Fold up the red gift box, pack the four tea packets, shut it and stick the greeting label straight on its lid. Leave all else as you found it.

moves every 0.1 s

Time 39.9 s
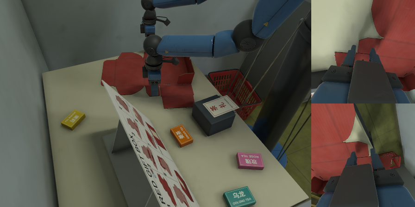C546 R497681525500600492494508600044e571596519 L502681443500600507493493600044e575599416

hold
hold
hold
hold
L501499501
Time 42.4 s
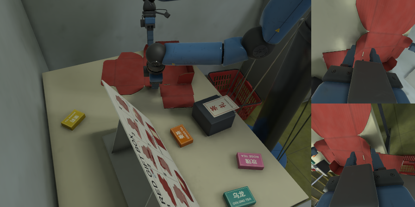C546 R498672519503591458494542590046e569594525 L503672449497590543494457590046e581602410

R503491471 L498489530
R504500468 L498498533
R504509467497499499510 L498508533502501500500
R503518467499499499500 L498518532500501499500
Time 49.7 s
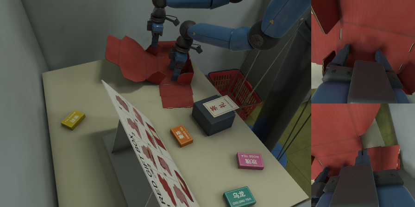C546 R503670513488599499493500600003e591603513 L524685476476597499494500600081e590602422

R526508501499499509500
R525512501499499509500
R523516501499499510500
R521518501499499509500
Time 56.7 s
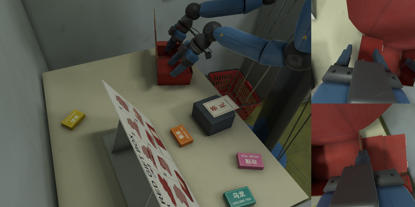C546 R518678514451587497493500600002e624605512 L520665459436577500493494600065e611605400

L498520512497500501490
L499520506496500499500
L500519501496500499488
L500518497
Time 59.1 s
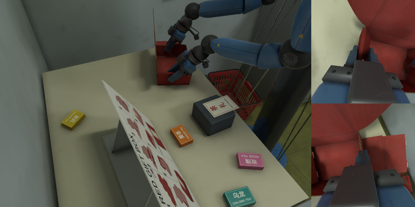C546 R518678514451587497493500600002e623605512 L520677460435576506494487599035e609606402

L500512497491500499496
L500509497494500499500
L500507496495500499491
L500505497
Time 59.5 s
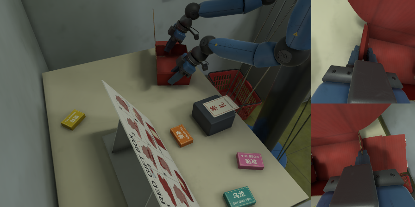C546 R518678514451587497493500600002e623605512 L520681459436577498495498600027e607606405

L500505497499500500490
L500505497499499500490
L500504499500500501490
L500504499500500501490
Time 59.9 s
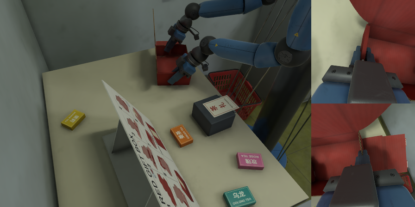C546 R518678514451587497494500600002e623605512 L520681459436577498495498600018e607606405

L499504500499499501491
L499504500499499501491
L499504500499499501492
hold
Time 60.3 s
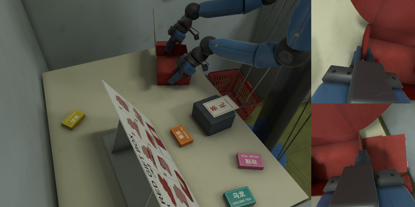C546 R518678514451587497494500600002e623605512 L520681458436577498494498600016e607606405

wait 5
R500502500500499500510
hold
hold
hold
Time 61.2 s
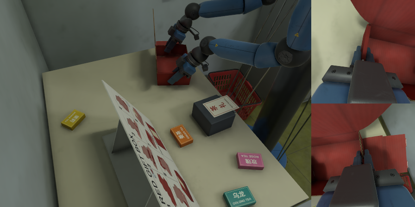C546 R518678514451587497493500600012e623605512 L520681458436577498494498600016e607606405

R500502500
hold
R500500501
R500494501
R500486501
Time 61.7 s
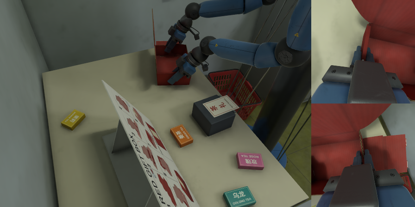C546 R518677514451587497493500600012e624605512 L520681458436577498494498600015e607606405

R499477503500501499500
R499473510501501496513
R500477525503500491500
R499485539504500486520
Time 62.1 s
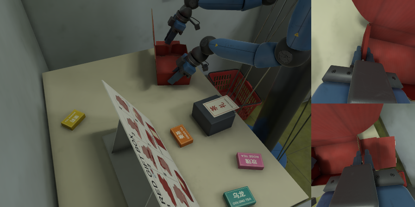C546 R519667519457590499493498600012e623605512 L520681458436577498494498600015e607606405

R499496550504501484500
R499507555503501484500
R499514556502501485500
R498518555502501486500
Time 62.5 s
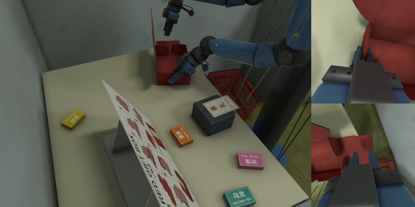C546 R518668542478598503493495600032e606606515 L520681458436577498494498600015e607606405

R498524549502501486500
R499527539501501487500
R499526524501501490500
R499520511501500493500
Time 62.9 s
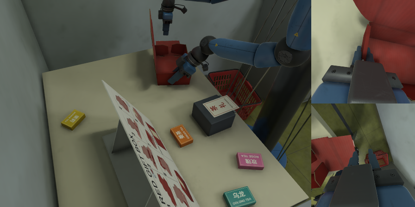C546 R518679558496600504494496600032e591603523 L520681459436577497494499600014e607606405

R499510504
R500503501501500499500 L499504500500500501490
hold
hold
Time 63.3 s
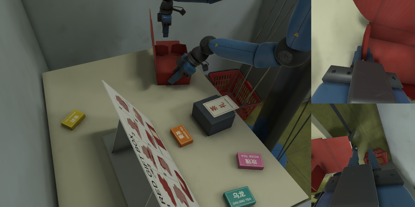C546 R518681559499600505494495600032e588602524 L520681459436577498495499600014e607606405

hold
hold
hold
hold
hold
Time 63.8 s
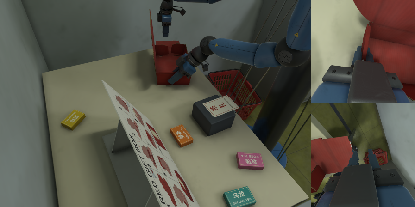C546 R518681559499600506494494600032e588602524 L520681458436577498495499600013e607606405

R499500501 L499504501500499501500
hold
hold
hold
hold
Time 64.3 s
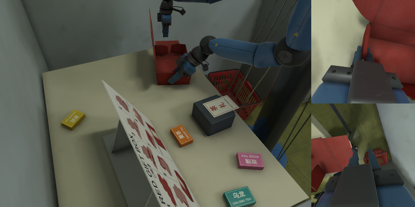C546 R518681559499600506494494600032e588602524 L520681459436577497495499600013e607606405

R499501500
R498501500
R498501500
hold
hold
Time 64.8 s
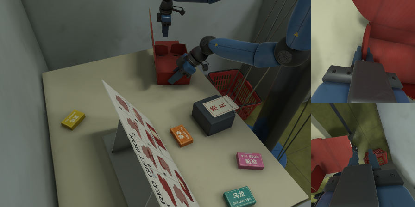C546 R518681559499600506494494600032e588602524 L520681459436577497495499600013e607606405

R499508500500501500500
R499515499
R499515498499501500500
R499511497
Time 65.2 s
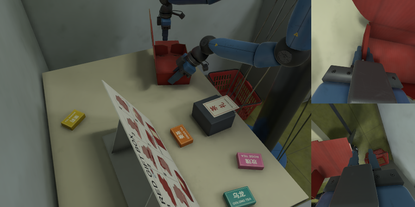C546 R518687559500600505495495600032e586601524 L520681459436577497495499600013e607606405

R500506495
R500501494
R500495496
R500491497499500499500
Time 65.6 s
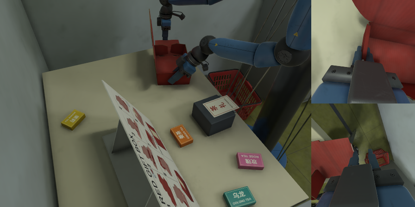C546 R518686557499600505495495600031e587602524 L520681459436577497495500600013e607606405

R500486495494500499500
R500482493487500500500
R501482490481501503500
R501484487477502506500
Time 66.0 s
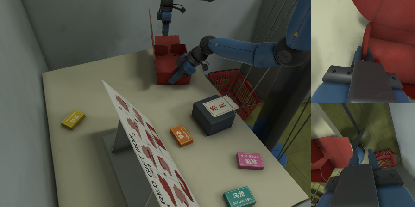C546 R518678555496599485496515599031e587602526 L520681459436577497495500600013e607606405

R500488482475503509500
R499493478477504512500
R499495474484504513500
R498495472492505514505
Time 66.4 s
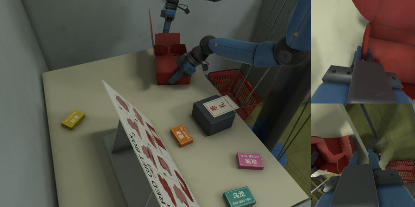C546 R517675545478589459496541591032e592603526 L520681459436577497494500600013e607606405

R497491473503505513500
R498485475512504512518
R498481476517504512500
R497479476519503512523
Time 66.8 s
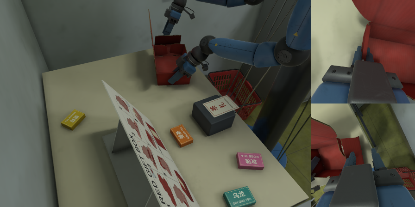C546 R517668535459589479496521598056e609606514 L520681458436577496494500600013e606606405

R497480474519502513500
R497484472515501513500
R498492469507501513500
R498500467499501512500
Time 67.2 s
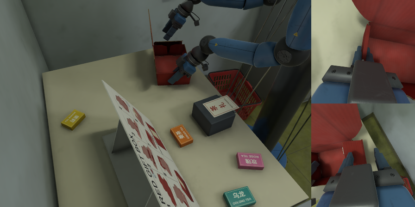C546 R516662522443582495496503600064e626604510 L520681458436577496494500600013e606606406

R499509470496500509500
R500515474496500506496
R500517481498500503500
R500517488499500501489
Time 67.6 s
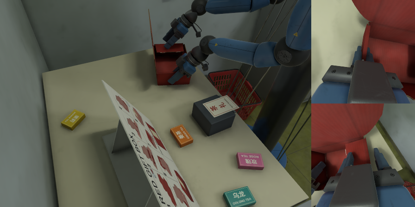C546 R516667512436577492496507600064e631603511 L520681459436577496494500600013e606606405

R499513494495500500500
R499508499491500499494
R500506501491499499500
R500507501492499499495
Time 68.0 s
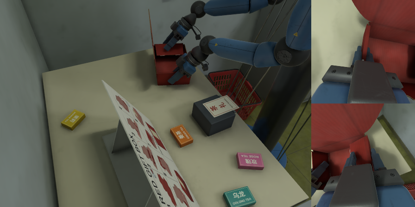C546 R516671511436575483495519598044e629604511 L520681459436577496494500600013e606606406

R499510502496500499500
R499514503501500500497
R499515504507500500500
R499515505512500500496
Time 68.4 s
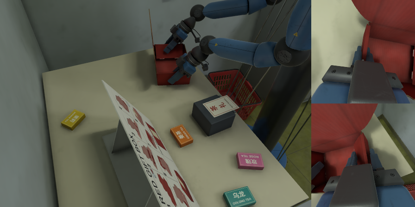C546 R516676512436576486495514599037e628604511 L520681459436577496494500600013e606606405

R499513506512500500500
R499512505509500500494
R499510505506500500500
R499508504505500500495
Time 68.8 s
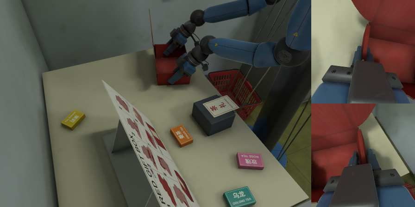C546 R516680514436576495495503600028e627604512 L520681459436577496494499600013e606606405

R499505504
R500504504501500499472
R500504504501500499500
hold
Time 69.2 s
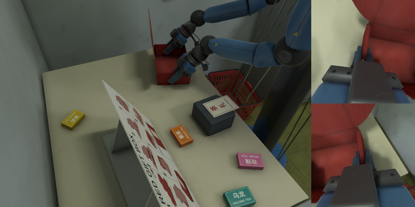C546 R516680514435576495495502600016e627604512 L520681459436577497494499600013e606606406

hold
hold
hold
R499504502501501499510 L499504500500500501510
R499504502501501499507 L499504500500500501509
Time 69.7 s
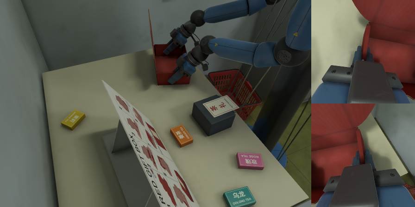C546 R516680514435576496495502600015e627604512 L520681459436577496494500600013e606606406

hold
hold
R499502500501500500500
R499502500
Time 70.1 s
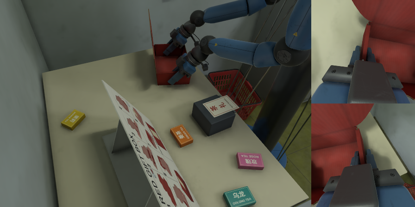C546 R516681515436577497495500600022e627604512 L520681459436577497494499600022e606606406

R498501500501500500500 L498502499499500501500
R497499501503500501500 L496500499497500501500
R495497502506500501500 L494498498494500501500
R494497503507499501500 L493497498493499501500
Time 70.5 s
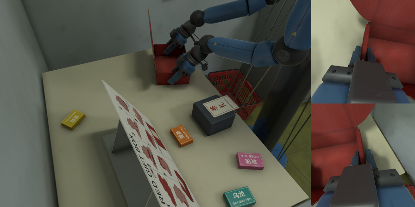C546 R515680515436577500495495600022e626604512 L519681458437577494494504600022e605606407

R495496505507499501500 L495497496492499501500
R498497507507500501500 L498498493492500500500
R499498507507500501500 L501499492493500500500
R500500506505500500500 L501500493495500500500
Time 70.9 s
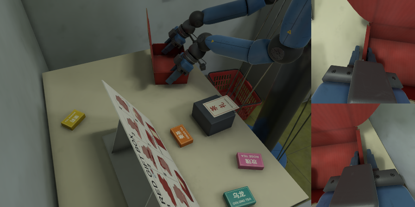C546 R514680517435576507494486599025e626604513 L517680457436576486494513599024e603606409

R500502506 L502504492
R500506506502501500500 L502508492
R500509506 L501511492
R500513505 L501515492
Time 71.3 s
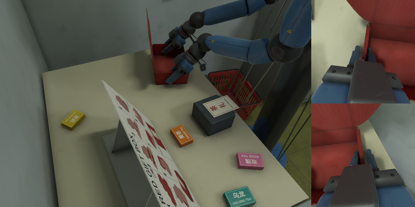C546 R514680517435575508494485599025e625604513 L517680458436575486495514599024e603605410

R500517506 L502519491
R500519506 L502521491
R500521506 L501522491
R500521506 L501522491
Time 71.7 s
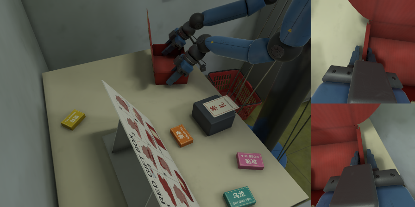C546 R514682517435576507493485599024e624604513 L518682458437577487495513599023e602605411

R500521507502501500500 L500522491
R499521507
hold
L499519490495498505500
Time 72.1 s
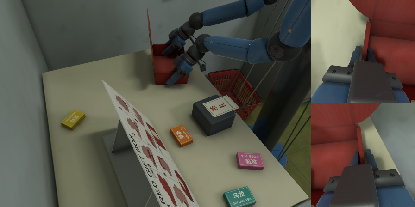C546 R514682517437577507493485599023e623605513 L518683458440579488496513599023e601605411

hold
hold
hold
hold
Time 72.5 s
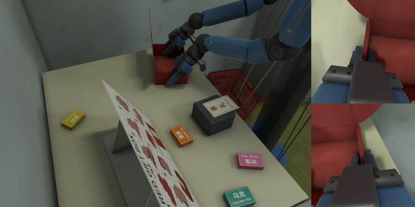C546 R514682517437578507493485599023e623605513 L518683458440579487496513599023e601605411

hold
hold
R498516505501501503503 L498516492496498506503
R498513504501501503507 L498513493496498506508
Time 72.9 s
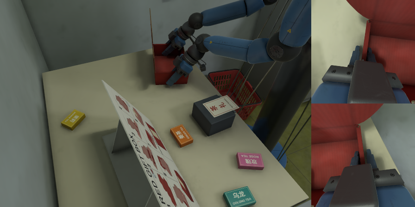C546 R514682517438578507492485599023e623605513 L518683458440579487496513599023e601605411

R498509502501502504500 L498510495497498506500
R498505500500502504516 L498506497498498506516
R498502499498501504500 L498502499499498506500
R499498499497501504510 L498498500501498506515
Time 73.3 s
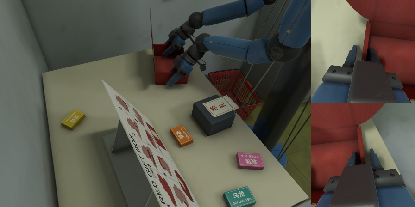C546 R514682516437578506493486599039e624605513 L518682458440579487496513599039e602606410

R499495499497502503500 L498495501502498506500
R500493499496502502505 L499492501503499505505
R501492498495500501500 L500492502504500503500
R502492498496500501500 L501493502504500502500
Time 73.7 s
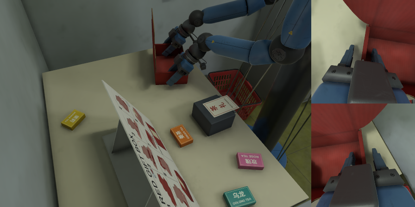C546 R514679515436577502494493600054e626605513 L518679459437577491494507600054e604606408

R501495499498500501500 L502495501
R501498500498500500500 L501497501502500501500
hold
hold
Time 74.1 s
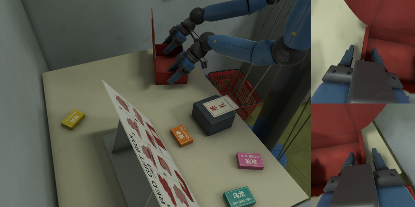C546 R515677515436577500494496600054e627604512 L518678459436576493494504600054e606606406

hold
hold
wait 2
R501500500 L500501499
R501500499
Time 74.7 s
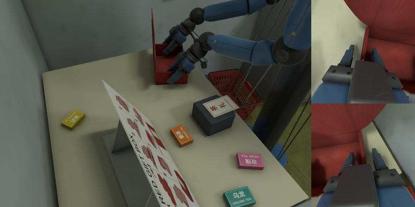C546 R515677515436577500494495600054e627604512 L518678459436576493494504600054e606606406

R501501499
hold
hold
hold
R499501500500500500495 L499502500500500500495
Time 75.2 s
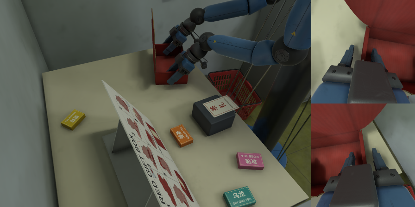C546 R515677515436577500494495600054e628604512 L518678459436576493494504600054e606606406

R498503501499500500500 L498503500501500500500
R497504501498500500500 L497503500502500500500
R496505500497500500495 L496503501502500500500
R496505500498500500495 L496503501502500500495
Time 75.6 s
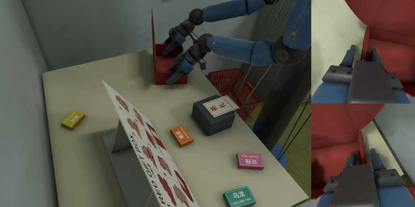C546 R514679515436577498494498600047e626604512 L517679459436576495494502600049e605606407

R497503501499500500495 L497503500502500500500
R499502500499500500495 L499502500501500500495
R500501500499500500495
R500500500500500500495 L501500500500500500495
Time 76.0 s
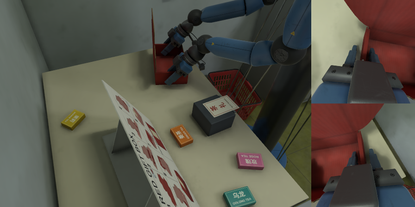C546 R513680515436577496494500600037e625605512 L516680459436577496494500600039e605606407

R500500500500500500495
R500500500500500500495 L500500500500500500495
R500500500500500500495
R500500500500500500495 L500500500500500500495
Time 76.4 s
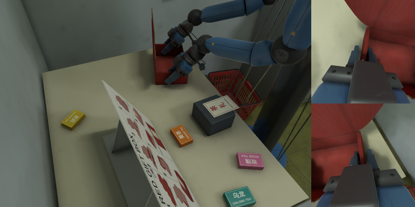C546 R513680515436577496494500600027e625605512 L516680459436577496494500600029e605606407

R500500500500500500495
R501500500500500500495 L500500500500500500495
R501500500500500500495
R500499500500500500495 L500500500500500500495
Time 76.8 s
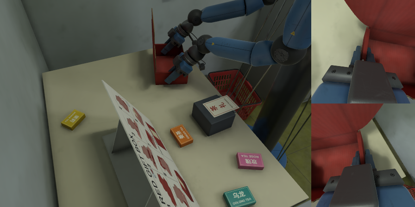C546 R513680515436577496494500600017e625605512 L516680459436577496494500600019e605606407

R500499500500500500495
R500500500500500500496 L500500500500500500496
hold
R500500500500500500496 L500500499500500500496
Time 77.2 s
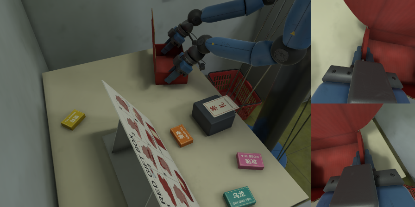C546 R513680515436577496494500600014e625605512 L516680459436577496494500600014e605606407

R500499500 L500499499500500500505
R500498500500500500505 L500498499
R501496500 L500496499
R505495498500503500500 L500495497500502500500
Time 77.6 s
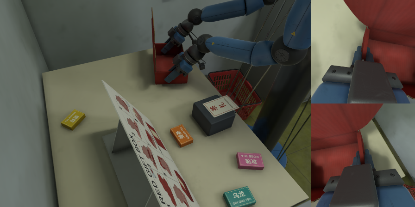C546 R513679515436577497495500600014e625605512 L516679459436577497495500600014e605606407

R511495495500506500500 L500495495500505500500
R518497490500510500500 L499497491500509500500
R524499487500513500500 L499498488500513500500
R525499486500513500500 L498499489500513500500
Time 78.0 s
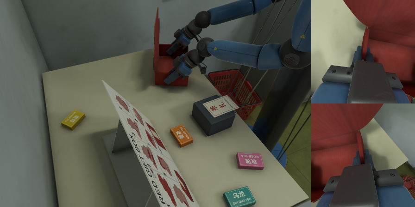C546 R520678511436577506509500600014e632603515 L516678455436577506509500600014e610606403

R521501488500511500500 L498501491500511501500
R513504493500507500500 L499503495500507501505
R505505497 L499505498500503500500
R501505499 L500505499
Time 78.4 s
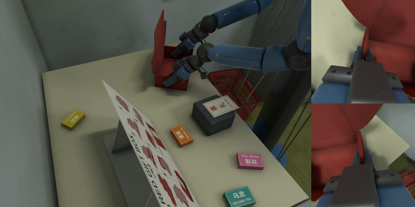C546 R527680508437577513520499598014e634602519 L515679453437576513520499598014e612605401

R500503500500500500531 L500504499499500500531
hold
R500500500500500500500
hold
